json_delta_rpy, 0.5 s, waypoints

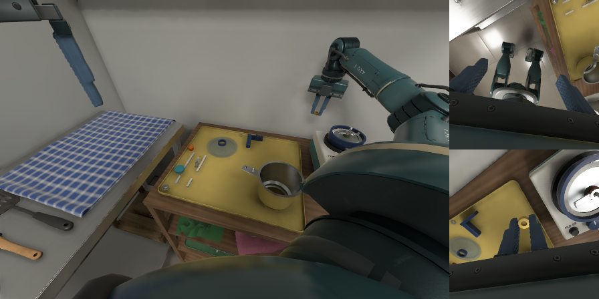R 362 -671 996, 0 0 -100, -93 -37 0, 17. L 351 34 1225, 0 0 -100, 0 -100 0, 110. Base. Head -35 42. Camera 98 -48 1310, 61 -43 -67, -57 -82 0

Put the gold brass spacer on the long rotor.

{"right": {"position": {"x": -0.2, "y": -0.4, "z": -0.3}, "grip": 0.08}, "left": {"position": {"x": -0.1, "y": -0.3, "z": 0.0}}, "base": {"forward": -2.2, "left": 0.1, "turn_left": -9.2}}
